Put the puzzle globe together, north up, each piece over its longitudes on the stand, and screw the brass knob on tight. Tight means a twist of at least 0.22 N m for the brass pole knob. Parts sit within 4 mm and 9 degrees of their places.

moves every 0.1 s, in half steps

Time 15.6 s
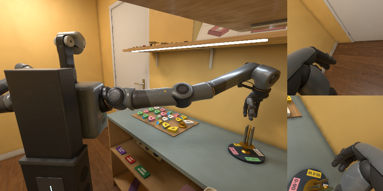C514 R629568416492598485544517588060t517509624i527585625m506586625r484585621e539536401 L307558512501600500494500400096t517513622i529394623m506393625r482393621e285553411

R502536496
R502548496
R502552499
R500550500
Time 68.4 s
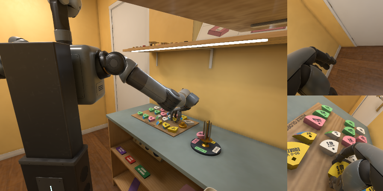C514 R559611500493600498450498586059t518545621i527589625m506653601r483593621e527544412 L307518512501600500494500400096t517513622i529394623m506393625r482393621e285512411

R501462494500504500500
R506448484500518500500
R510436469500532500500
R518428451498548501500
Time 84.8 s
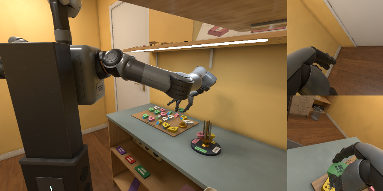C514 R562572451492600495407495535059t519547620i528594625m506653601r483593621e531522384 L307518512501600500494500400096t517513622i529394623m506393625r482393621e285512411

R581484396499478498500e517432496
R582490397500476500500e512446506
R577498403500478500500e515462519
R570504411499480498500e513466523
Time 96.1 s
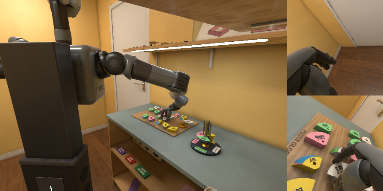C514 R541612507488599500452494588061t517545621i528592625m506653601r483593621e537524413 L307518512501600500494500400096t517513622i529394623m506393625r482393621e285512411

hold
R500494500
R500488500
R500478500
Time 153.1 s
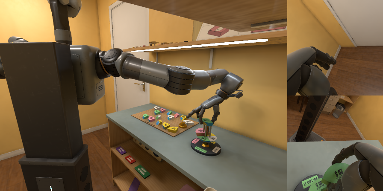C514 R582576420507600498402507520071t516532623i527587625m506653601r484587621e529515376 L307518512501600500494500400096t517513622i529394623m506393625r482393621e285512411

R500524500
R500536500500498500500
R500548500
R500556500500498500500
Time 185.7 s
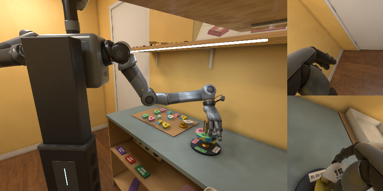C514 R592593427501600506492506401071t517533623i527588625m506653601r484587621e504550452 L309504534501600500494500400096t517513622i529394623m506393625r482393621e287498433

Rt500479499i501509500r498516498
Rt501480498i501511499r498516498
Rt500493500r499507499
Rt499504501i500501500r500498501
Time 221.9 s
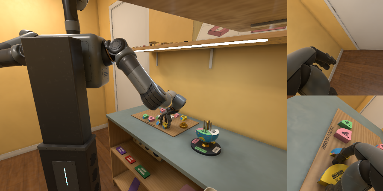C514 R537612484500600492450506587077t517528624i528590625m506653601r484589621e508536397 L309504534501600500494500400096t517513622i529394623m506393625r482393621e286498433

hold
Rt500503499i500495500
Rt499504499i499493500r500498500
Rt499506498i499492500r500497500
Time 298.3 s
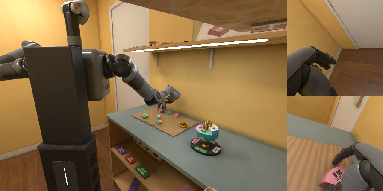C514 R538613560471596499470492595079t518526623i527590625m506653601r483595621e511556468 L309520534501600500494500400096t517513622i529394623m506393625r482393621e287515433

hold
R500500500
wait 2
Rt499504501i499491500r501490500
hold
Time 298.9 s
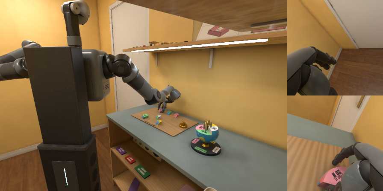C514 R538613561471596498469492595078t517526623i527588625m506653601r483593621e511555468 L309520534501600500494500400096t517513622i529394623m506393625r482393621e287515433

Rt499503500
Rt500502499i500497500
Rt500503499i500496500r500497500
Rt501504499i500495499r500496499
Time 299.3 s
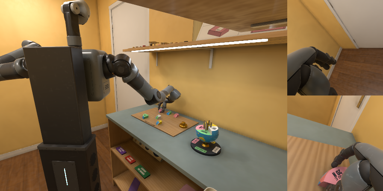C514 R538613561471596499469492595073t517528624i527582625m506653601r484586621e511556468 L309520534501600500494500400096t517513622i529394623m506393625r482393621e287515433

Rt501505499i500494499r500496499
Rt501507499
Rt501508498r500499500
Rt501510498i500496500r500501501
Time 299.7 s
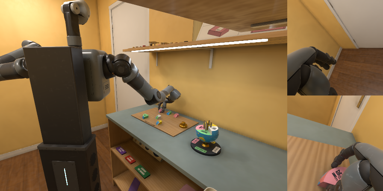C514 R538613561471596499469492595072t517528624i527580624m506653601r484584620e511556468 L309520534501600500494500400096t517513622i529394623m506393625r482393621e287515433

hold
hold
R500496500
R500492500
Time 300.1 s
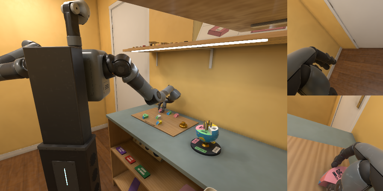C514 R538612561471596499469492595070t517530623i527582625m506653601r484585621e511556468 L309520534501600500494500400096t517513622i529394623m506393625r482393621e287515433

R500484500
R500478500
R500480500
R500486500
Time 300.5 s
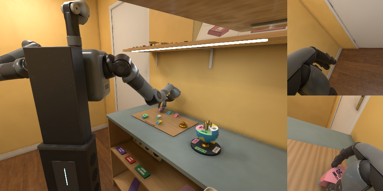C514 R538608561471596499469492595070t517531623i527582625m506653601r484586621e512556467 L309520534501600500494500400096t517513622i529394623m506393625r482393621e287515433

hold
hold
hold
R502492499
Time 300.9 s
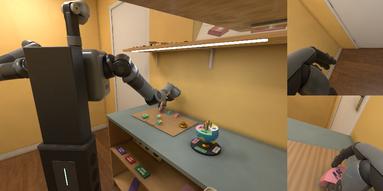C514 R538608561471596498469492595070t517531623i527582625m506653601r484586621e512556467 L309520534501600500494500400096t517513622i529394623m506393625r482393621e287515433

R501484494
R505474479500502500500
R512466458500504500500
R521460428500508500500
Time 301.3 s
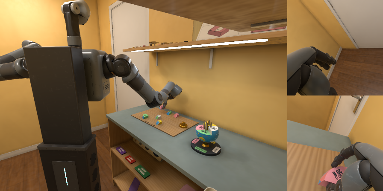C514 R540601554471596499472492596070t517531623i527582625m506653601r484586621e513558461 L309520535501600500494500400096t517513622i529394623m506393625r482393621e287515433

R526458404501510502500
R532458388501512502500
R535458379500514500500
R535458374500514500500
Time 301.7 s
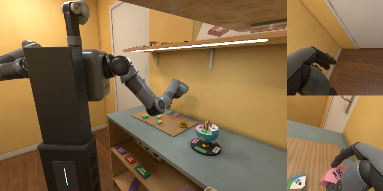C514 R547592529472596503481491598070t517531623i527582625m506653601r484586621e513562439 L309520534501600500494500400096t517513622i529394623m506393625r482393621e287515433

R536460376501514502500
R537460375501514502500e482502418
R536460376499514503500
R535460374499514503500
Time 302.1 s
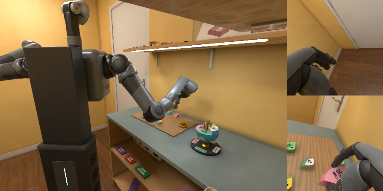C514 R555583502472596508493490599070t517531623i527582625m506653601r484586621e510563420 L309520534501600500494500400096t517513622i529394623m506393625r482393621e287515433

R536460376500514500500
R536460376500514500500
R537460375499514503500
R537466375499514503500
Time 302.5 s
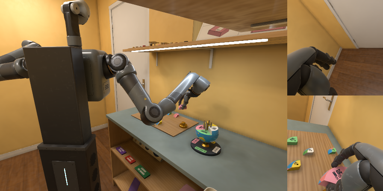C514 R563574475473596511504489599070t517531623i527582625m506653601r484586621e506560406 L309520534501600500494500400096t517513622i529394623m506393625r482393621e287515433

R537474375500514500500
R538482372500514500500
R536490373501514502500e488464440
R534498380500514500500e489462445
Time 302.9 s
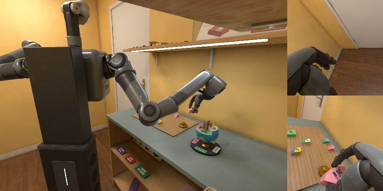C514 R572571447474596515515489598070t517531623i527582625m506653601r484586621e502554394 L309520534501600500494500400096t517513622i529394623m506393625r482393621e287515433

R531502394500512500500
R523506421500510500500
R517508447
R509508474
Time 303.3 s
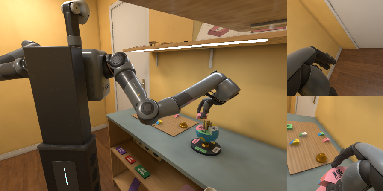C514 R576572431475595517520488597070t517531623i527582625m506653601r484586621e501550388 L309520534501600500494500400096t517513622i529394623m506393625r482393621e287515433

R502506492500502500500
hold
R500500500
hold
hold
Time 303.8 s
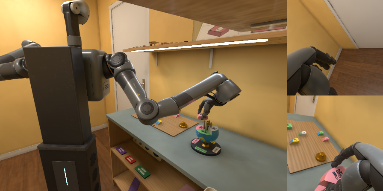C514 R576572430476595517521488597070t517531623i527582625m506653601r484586621e501550388 L309520534501600500494500400096t517513622i529394623m506393625r482393621e287515433

R499504503
R499506503
R499508503
R498510501
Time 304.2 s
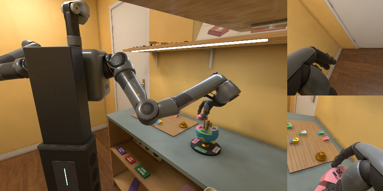C514 R576574431476595517521488597070t517531623i527582625m506653601r484586621e501550388 L309520534501600500494500400096t517513622i529394623m506393625r482393621e287515433

R500512500
R500512500
R500518500
R500524500
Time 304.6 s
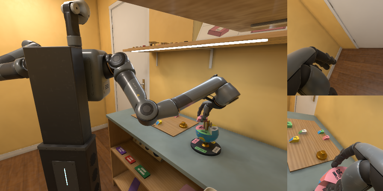C514 R576577431475595517521488597070t517531623i527582625m506653601r484586621e500551389 L309520534501600500494500400096t517513622i529394623m506393625r482393621e287515433

R500526500
R500526500
R500520500
R500510500
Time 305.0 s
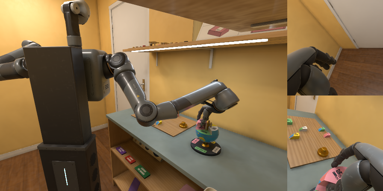C514 R576582431475595517521488597070t517531623i527582625m506653601r484586621e500552390 L309520534501600500494500400096t517513622i529394623m506393625r482393621e287515433

R500504500
hold
hold
hold
Rt501487500i501512500r499512500
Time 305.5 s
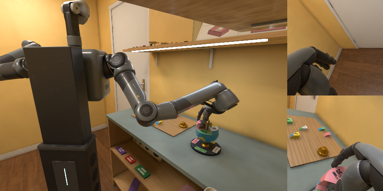C514 R576583431475595517521488597070t517531623i527582625m506653601r484586621e500553390 L309520534501600500494500400096t517513622i529394623m506393625r482393621e287515433

Rt501479498i502516499r498516498
Rt502480498i502517498r498516498
Rt500493500i500503499r500504499
Rt499505501i499495501r500497501
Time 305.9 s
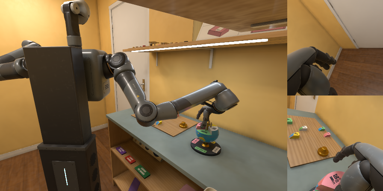C514 R576583431476595517521488597096t518512622i528598623m506653601r482602620e499553390 L309520534501600500494500400096t517513622i529394623m506393625r482393621e287515433

Rt499509501i499493501r501494501
Ri500495501
Rt500504500
Rr500499500
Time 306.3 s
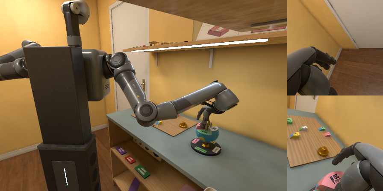C514 R576583431475595517521488597084t517521623i528590625m506653601r483596621e499553390 L309520534501600500494500400096t517513622i529394623m506393625r482393621e287515433

hold
hold
R500490500
R498478501
R496462505
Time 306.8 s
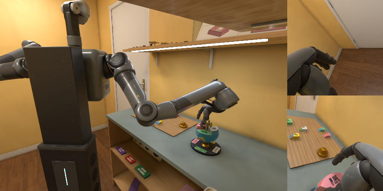C514 R576581431475595517521488597084t517521623i528590625m506653601r483596621e500552389 L309520534501600500494500400096t517513622i529394623m506393625r482393621e287515433

R491450511500498500500
R480450531500494500500
R464458554500488500500
R447476578498484501500
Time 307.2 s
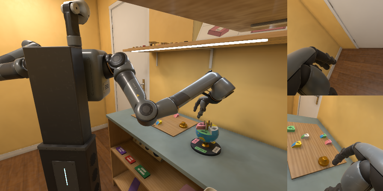C514 R572570438475596516516488598084t517521623i528590625m506653601r483596621e500551389 L309520534501600500494500400096t517513622i529394623m506393625r482393621e287515433

R433492597498480501500
R429504605500478500500
R427516606501478502500
R426528604499480503500
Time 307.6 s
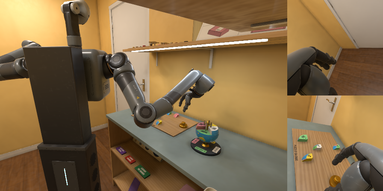C514 R556571460473596510500489599084t517521623i528590625m506653601r483596621e498556393 L309520534501600500494500400096t517513622i529394623m506393625r482393621e287515433

R428538603498480501500
R429542602500478500500
R431546601500478500500
R429548602500480500500
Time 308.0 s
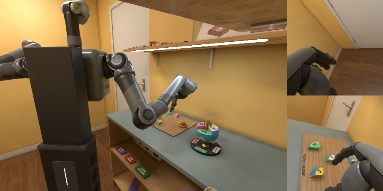C514 R540580482471596504484491598084t517521623i528590625m506653601r483596621e498561400 L309520534501600500494500400096t517513622i529394623m506393625r482393621e287515433

R429550602500480500500
R429548602500480500500e505526557
R429548602500480500500
R429548602502480499500
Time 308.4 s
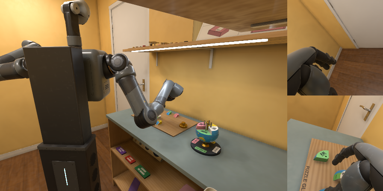C514 R524591505470596499469492595084t517521623i528590625m506653601r483596621e499566412 L309520534501600500494500400096t517513622i529394623m506393625r482393621e287515433

R433548600502480499500
R439544588500482500500
R449536574500486500500
R463526552502490499500
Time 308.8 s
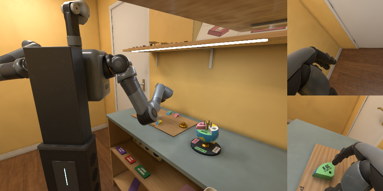C514 R510601525471596494456492589084t517521623i528590625m506653601r483596621e501569427 L309520534501600500494500400096t517513622i529394623m506393625r482393621e287515433

R477516530502494499500
R490506514
hold
R500500500500500500500
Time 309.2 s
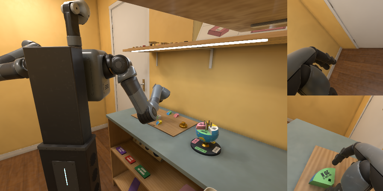C514 R507603529472596494453492588084t517521623i528590625m506653601r483596621e501569430 L309520534501600500494500400096t517513622i529394623m506393625r482393621e287515433

hold
hold
R491506501
R481512501
R472522502
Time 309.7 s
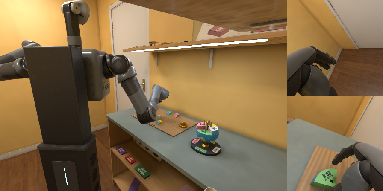C514 R505604529472596494453492588084t517521623i528590625m506653601r483596621e500570430 L309520534501600500494500400096t517513622i529394623m506393625r482393621e287515433

R471528503
R480532502
R490532500
R497524499
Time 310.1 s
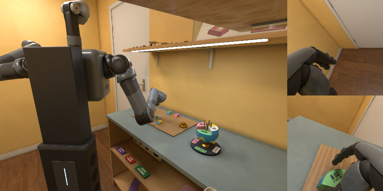C514 R500611530472596493453492588084t517521623i528590625m506653601r483596621e498571430 L309520534501600500494500400096t517513622i529394623m506393625r482393621e287515433

R500514500
R500508500
R500502500
hold
hold
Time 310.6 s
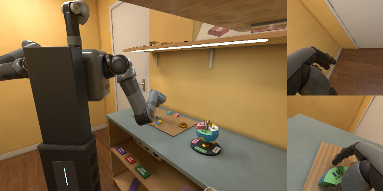C514 R500613530472596494453492588084t517521623i528590625m506653601r483596621e497571430 L309520534501600500494500400096t517513622i529394623m506393625r482393621e287515433

Rt499509500i499493500r501493500
Ri499491500r501489500
Rr501491500
Rt500504500i500496500
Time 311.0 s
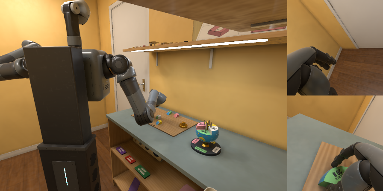C514 R500613530472596494453492588073t516528623i527583625m506653601r484586621e497571430 L309520534501600500494500400096t517513622i529394623m506393625r482393621e287515433

Rt501505500i500495499r500498500
Rt501507500i499494499r500498500
Rt502509500i499493499r500497500
Rt502510499i499493500
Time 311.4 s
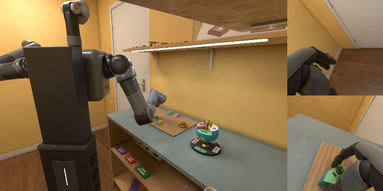C514 R501613530472596494453492588071t517530625i527581624m506653601r484585621e497571430 L309520534501600500494500400096t517513622i529394623m506393625r482393621e287515433

Rt502511498i499492500r500497500
Rt502511496r500497500
hold
hold
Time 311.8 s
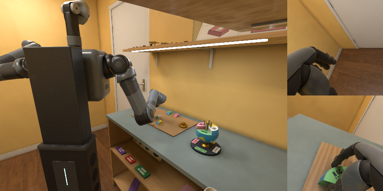C514 R500613530472596494453492588070t517531624i527582625m506653601r484585621e497571430 L309520534501600500494500400096t517513622i529394623m506393625r482393621e287515433

R500496500
R500488500e497502502
R500474500e499502503
R500460500e504498502
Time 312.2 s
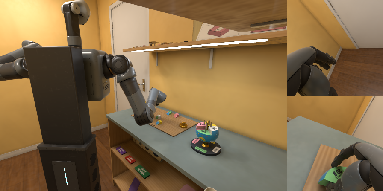C514 R500609530472596494453492588070t517531624i527582625m506653601r484585621e497571430 L309520534501600500494500400096t517513622i529394623m506393625r482393621e287515433

R500442500
R500426500
R500412500
R500404500
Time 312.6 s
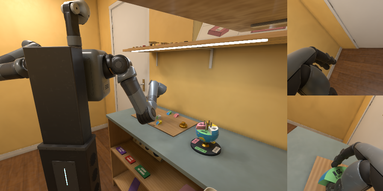C514 R500592530472596494453492588070t517531624i527582625m506653601r484585621e500570430 L309520534501600500494500400096t517513622i529394623m506393625r482393621e287515433

R500398500
R501398502
R500408500e522490531
R500424500
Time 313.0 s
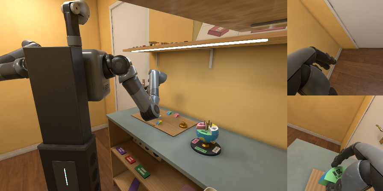C514 R500571530472596494454492588070t517531624i527582625m506653601r484585621e505568436 L309520534501600500494500400096t517513622i529394623m506393625r482393621e287515433

R500444500
R500466500
R500484500
hold
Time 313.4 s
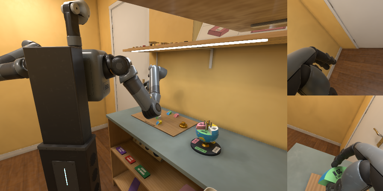C514 R500564530472596494453492588070t517531624i527582625m506653601r484585621e508566439 L309520534501600500494500400096t517513622i529394623m506393625r482393621e287515433

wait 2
B500500496
B500500484
B500500467
R503500498 L504500502 B500500450
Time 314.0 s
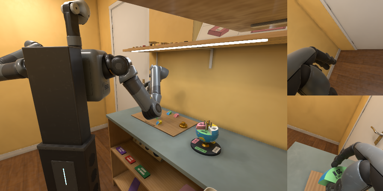C514 R505564525472596495457492590070t517531624i527582625m506653601r484585621e508566435 L313520539501600500489500401096t517513622i529394623m506393625r482393621e287515439

B500500439
L506498501 B500500433
R502500499 B500500433
B500500438
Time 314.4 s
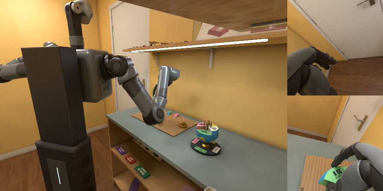C514 R524564505471596500476492597070t517531624i527582625m506653601r484585621e509566416 L339520556501600500470500404096t517513622i529394623m506393625r482393621e292514463

B500500447
L497500499 B500500460
B500500476
R498500501 L497500499
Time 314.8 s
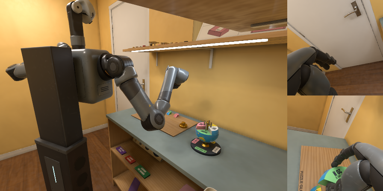C514 R533564490471596504489492599070t517531624i527582625m506653601r484585621e507566403 L357520564501600500458500409096t517513622i529394623m506393625r482393621e299514478

R498500504 L494500499
R497498502
hold
hold
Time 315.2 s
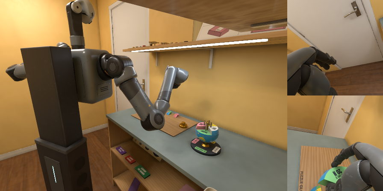C514 R533564491471596504488492599070t517531624i527582625m506653601r484585621e507566404 L356520564501600500458500409096t517513622i529394623m506393625r482393621e299515478

hold
R509502489500494500500
R517504476500486500500
R531506454500476500500e531470464
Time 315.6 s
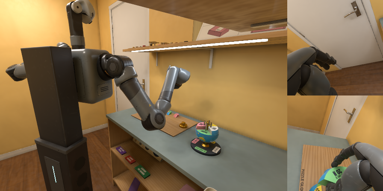C514 R535564488471596503483492598070t517531624i527582625m506653601r484585621e508565403 L356520564501600500459500409096t517513622i529394623m506393625r482393621e298515478

R547510434500466500500e552442435
R562514414500456500500e565418426
R570516401499450503500e566404433
R573514398499446503500e563394447
